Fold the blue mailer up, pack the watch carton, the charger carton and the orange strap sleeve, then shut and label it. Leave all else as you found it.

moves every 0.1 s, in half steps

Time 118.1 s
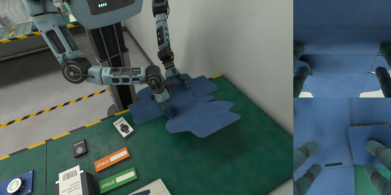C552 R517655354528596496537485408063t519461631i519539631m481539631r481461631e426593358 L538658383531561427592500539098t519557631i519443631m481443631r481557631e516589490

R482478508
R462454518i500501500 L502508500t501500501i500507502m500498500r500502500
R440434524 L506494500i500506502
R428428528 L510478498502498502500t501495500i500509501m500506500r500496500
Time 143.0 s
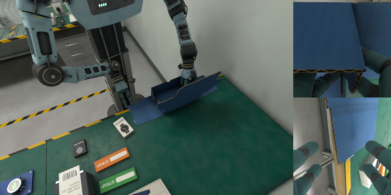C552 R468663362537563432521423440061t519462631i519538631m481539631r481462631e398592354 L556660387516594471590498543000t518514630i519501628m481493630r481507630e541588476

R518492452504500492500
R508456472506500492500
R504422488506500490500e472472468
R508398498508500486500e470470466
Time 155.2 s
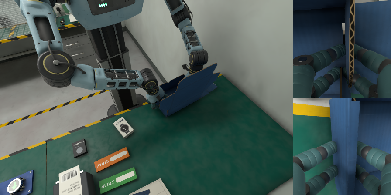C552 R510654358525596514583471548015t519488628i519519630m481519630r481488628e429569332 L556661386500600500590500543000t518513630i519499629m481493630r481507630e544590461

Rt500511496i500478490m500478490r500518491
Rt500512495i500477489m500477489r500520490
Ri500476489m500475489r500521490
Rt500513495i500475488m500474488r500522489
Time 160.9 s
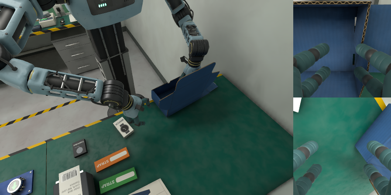C552 R490634327538590523530464588063t519461631i519540631m481539631r481462632e400552321 L550646383500600500587500549033t518525631i519476631m481475631r481525631e546589460

R600500406504448458500 L428572460
R600496472i500499500 L448590474
R574494526e554512506 L470582488
R544494550e532496500 L484566500
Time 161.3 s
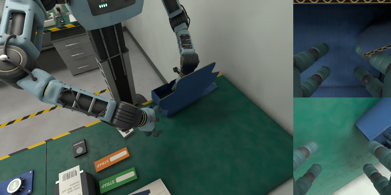C552 R505634321545583532509460591062t519461631i519539631m481539631r481462632e412558323 L542659378500600501587500549034t518525631i519475631m481475631r481525631e540593454

R506494562500506498500 L492546504
R480494566504514502500 Lt501501500
R466498576510530506500
R470498588518546510500
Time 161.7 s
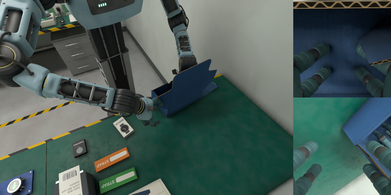C552 R503633331547583529519458589062t519461631i519539631m481538631r481462632e409556322 L541661378500600500587499549034t519526631i519476630m481476630r481526631e539593453

R488496598524558512500
R506496604526566512500 Lt500496499i500505499m500504499r500494499
R526498602518572508500m500504500 Lt500492499i500510498m500509498r500489498
R544500594508578502500m500507501 Lt500490498i500513497m500512497r500486497
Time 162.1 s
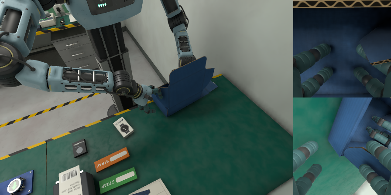C552 R503633347551583520552451570063t519461631i519540631m481531630r481462632e407555322 L541661378501600501587499549030t519526630i519479630m481481629r481522630e539593453

R560500578496584494500m500510501 Lm500511497r500487497
R574500556486586490500m500512501 Lt500492499i500505499m500504499r500494499
R576498532482582486500m500512500 Lt500501502i500489503m500489503r500510503
R570498512482574486500m500510500 Lt500503502
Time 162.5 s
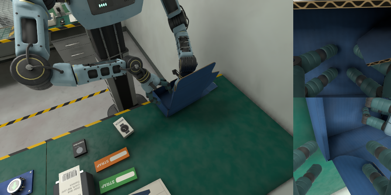C552 R513634355557582495574452547062t519461631i519539631m481538631r481462632e414568328 L542661378501600501587499549020t518522629i519486628m481486628r481515629e539593453

R558500494488554490500m500508500
R546502480m500506500 Lt500503502i500490502m500491502r500509502
R536502470496514498500e532502508 Lt500503502i500491502m500492502r500508501
R526502470m500503500 Li500491502m500492502r500508501
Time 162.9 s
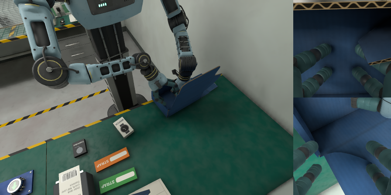C552 R521634352557579477581451532062t519461631i519539631m481544631r481462632e422575334 L541661378501600501587499549030t518524631i519478630m481477630r481524631e539593453

R516502478m500501500 Li500492502m500493502r500507501
Rm500499500 Li500492502m500493502r500505501
R502500494m500498500 Lm500492502
Rm500498500 L500514504t500506501i500489501m500490501r500505500
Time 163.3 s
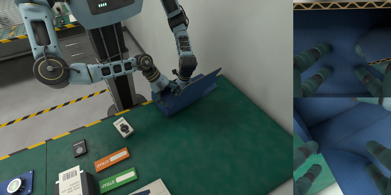C552 R523634350557579477581451532062t519461631i519539631m481543631r481462632e423574334 L542661378500600500587500549032t518524631i519476631m481476631r481527631e539593453

Rm500497500 L502492506t500507501i500489501m500489501
R498500502m500496500 L506464508498496500500t500510501i500487501m500488501r500507501
R484500524m500495500 L520422522490476500500t500520500i500480499m500480499r500512500e510492546
R462498556 L534386542482452498500t501518499i500491499m500490499r500508500e508486578
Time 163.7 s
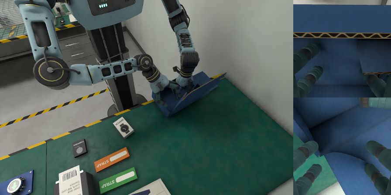C552 R522634351557579477581451532062t519461631i519539631m481540631r481462632e423574334 L543654379500600498584501555062t518538632i519460632m481461632r481536632e540593455

R436496592m500497500 L550382576476432496500t501515498i500497499m500496499
R422494614500498504500t500504500i500496500m500495500r500503500 L562394602474422494500t500501499i500503500m500503500
R468512592504490530500t500508499i500488499m500488499r500512498 L570422624472418494500t500494500
R530536558512478562500t500517497i500474495m500474495r500526494 L572446630472420494500t499492500e460446654
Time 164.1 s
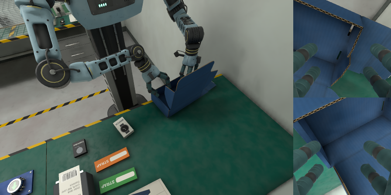C552 R513635367551583479584457534051t519466631i519533631m481532631r481467631e420578336 L553638395506598483554511584066t519543631i519460631m481461631r481539631e540588476

R574560522516468582500t500501500i500499500m500501500r500500499 L558468602480440496500
R582570504520466588500t500496501i500506501m500507501r500493501 L538484560
R570578496520470576500 L516494526
R552592488516480552500
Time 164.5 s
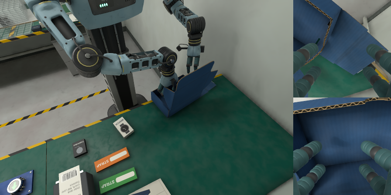C552 R526648368510599493588494547052t519466631i519533631m481534631r481466631e446574346 L560635405511597478536516592062t518539631i519461631m481461631r481539631e534583490

R516590476508490528500
R462566464
R418536458500498502500
R400514462e414514426
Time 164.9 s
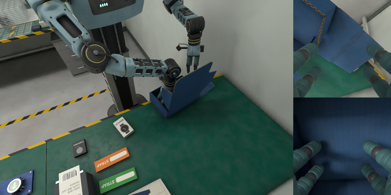C552 R520658363502600495587500550054t519465631i519535631m481535631r481465631e451575352 L559635405512597479536516592062t518539631i519461631m481461631r481539631e534582491

R398506468e414508430 L486500498490488502500
R404502476e418502440 L468502500468466508500
R406502482 L454512506446444514500
R406500484 L456530518432430518500
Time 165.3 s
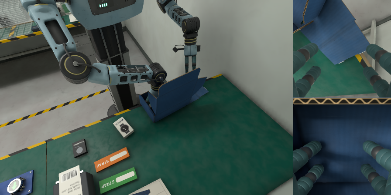C552 R506658359503600495587500550054t519465631i519535631m481535631r481465631e437576341 L555636404512592463517534592062t518539631i519461631m481461631r481539631e525583495

R416504490 L476550532428422518500
R444510506 L506568548428420518500
R472522516 L524568552438430514500
R492532516 L526548542458452508500
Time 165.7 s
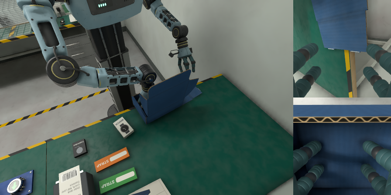C552 R497660359503600496587500550054t519465631i519535631m481535631r481465631e428577338 L555646410523575439477566572062t518539631i519461631m481461631r481539631e502579502

R498532510
hold
R496522504i500502500 L500502502
Ri500503501
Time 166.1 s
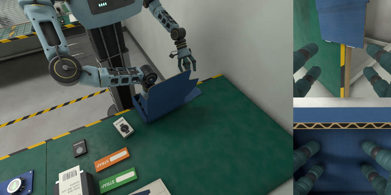C552 R497661360502600496587500550054t519463631i519533630m481535631r481465631e429578339 L556648412527572436472570566062t518539631i519461631m481461631r481539631e499577503

hold
Ri500504502
Rt500503501
Ri500505502
L498498500
Ri500506502 L498496502
Rt500504501
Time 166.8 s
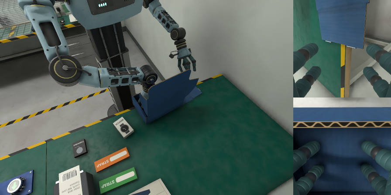C552 R497661360502600497587500550054t519463631i519533631m481535631r481465631e429578339 L556647412528572436472570566062t518539631i519461631m481461631r481539631e499577503

Ri500507502
R496522504
hold
Rt500504500i500507501
Ri500508501 L500504500
L492532506492490504500
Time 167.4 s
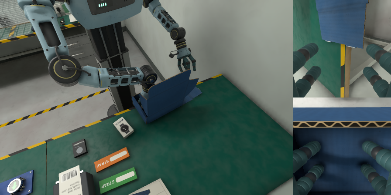C552 R497661359502600497587500550054t519464631i519534631m481535631r481465631e429578339 L556647412528572436472570566062t518539631i519461631m481461631r481539631e499577503

L482568512482478506500
Ri500508502 L486584506478478506500
Rt499504501 L498582492482484502500
Ri500508502 L516562470490492498500
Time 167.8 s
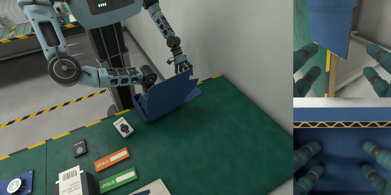C552 R497661360502600497587500550054t518464631i519534631m481535631r481465631e429578339 L554660412533565432464576554062t518539631i519461631m481461631r481539631e500579502

Ri500509502 L528540452
L534516442496500502500
Ri500509501 L534496442496500508500
Rt500504500 L528462460494500514500e516512488
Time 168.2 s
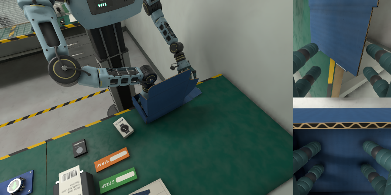C552 R497661360502600497587500550054t518465631i519535631m481535631r481465631e429578339 L559662403533564430462577552062t518539631i519461631m481461631r481539631e504586495

Ri500509501 L518430482492500518500e508490514
L504404494488500522500e506472534
Rt501504500 L490390494484500528500e508464540
L474390482484500532500t501499501
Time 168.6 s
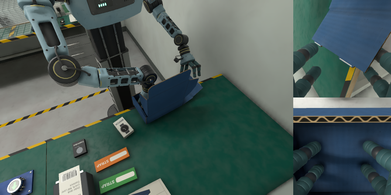C552 R497661360502600497587500550054t518465631i519535631m481535631r481465631e429578339 L560647402525563426452574547063t518540631i519461631m481461631r481539631e505583498

L460396472488500538500
Ri500510501 L446414458504500546500
L438434448524502556500t500497500
L436460442548506560500
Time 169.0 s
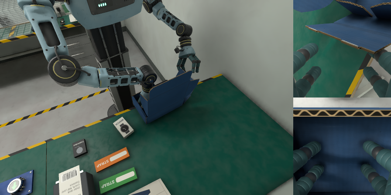C552 R497661360502600497587500550054t519465631i519535631m481535631r481465631e429578339 L550634395507570429435557550062t519539631i519461631m481461631r481539631e504583498

L440482442566514558500
L448504446578530550500
Rt500504501 L458518452580546540500
L466520460560568518500e626524364
